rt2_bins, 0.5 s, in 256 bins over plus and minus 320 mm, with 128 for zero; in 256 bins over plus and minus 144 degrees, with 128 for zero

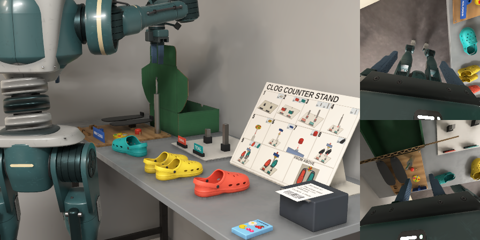R 541 -339 1115, 0 0 -100, -87 -50 0, 46. L 271 51 1078, 0 0 -100, 0 -100 0, 110. Base. Camera -1431 -455 1294, 98 1 -21, 1 -100 -1

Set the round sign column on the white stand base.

0 141 132 113 128 128 128 149 128 128 128 128 128 128 0 128 128 128
